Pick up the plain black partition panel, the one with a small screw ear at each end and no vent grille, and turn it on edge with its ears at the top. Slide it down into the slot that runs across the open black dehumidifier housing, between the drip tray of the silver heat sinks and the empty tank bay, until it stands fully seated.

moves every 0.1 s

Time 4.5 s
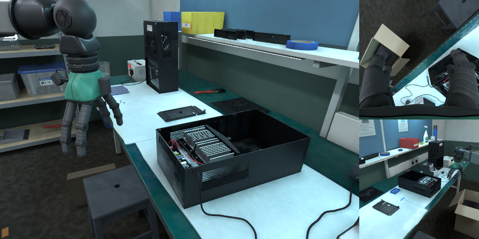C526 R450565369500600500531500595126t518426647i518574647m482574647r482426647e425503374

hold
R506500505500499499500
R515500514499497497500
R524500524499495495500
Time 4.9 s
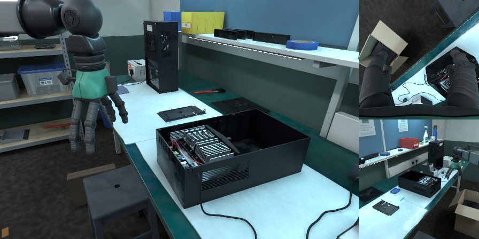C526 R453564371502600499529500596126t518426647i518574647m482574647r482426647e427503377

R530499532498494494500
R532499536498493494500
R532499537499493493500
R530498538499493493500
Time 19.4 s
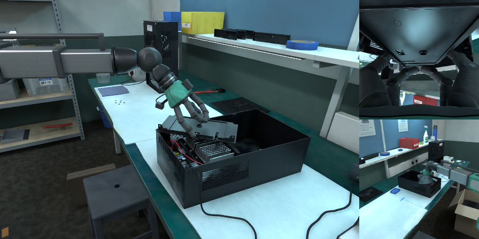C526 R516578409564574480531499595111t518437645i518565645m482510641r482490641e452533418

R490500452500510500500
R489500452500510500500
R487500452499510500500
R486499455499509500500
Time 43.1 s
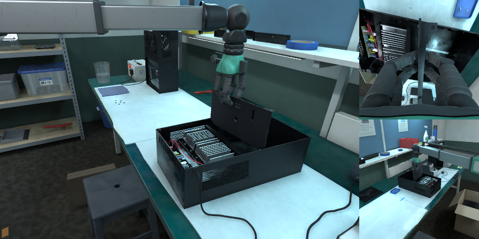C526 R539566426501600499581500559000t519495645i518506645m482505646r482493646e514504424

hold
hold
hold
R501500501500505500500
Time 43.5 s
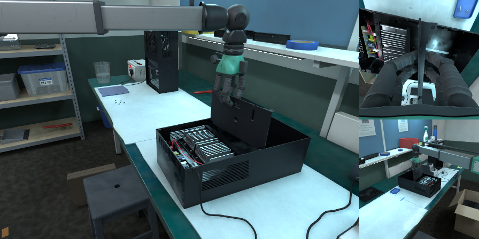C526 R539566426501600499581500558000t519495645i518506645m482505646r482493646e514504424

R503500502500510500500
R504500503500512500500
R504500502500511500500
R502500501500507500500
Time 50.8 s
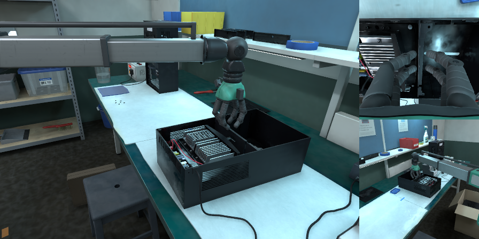C526 R541586427500600498590501544019t519487646i518523647m482522647r482487646e516525425

R500472500e500479500
R500472500e500479500
R500472500e500479500
R500472500e500479500
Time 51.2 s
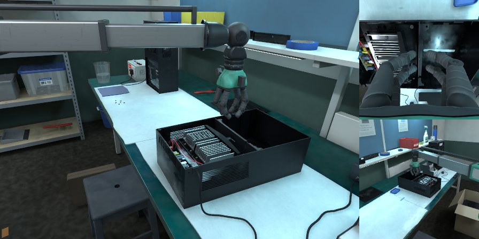C526 R541576427500600498590501544020t519487646i518523647m482523647r482487646e516515425

R500472500e500479500
R500474500e500479500
R500479500e500479500
R500488500e500488500
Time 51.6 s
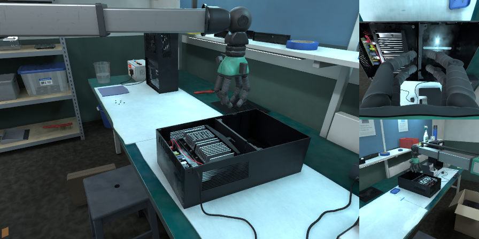C526 R541566427500600498590501544020t519487646i518523647m482523647r482487646e516506425

hold
hold
hold
hold
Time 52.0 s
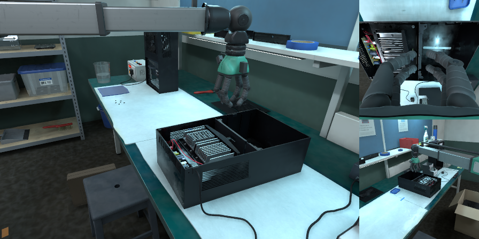C526 R541566427500600498590501544020t519487646i518523647m482523647r482487646e516505425

hold
hold
hold
hold
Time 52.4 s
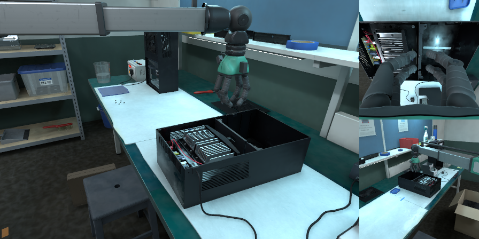C526 R541566427500600498590501544020t519487646i518523647m482523647r482487646e516505425

hold
hold
hold
hold
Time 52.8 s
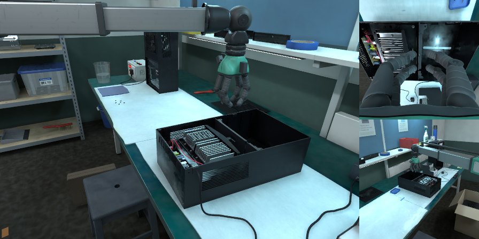C526 R541566427500600498590501544020t519487646i518523647m482523647r482487646e516505425

done
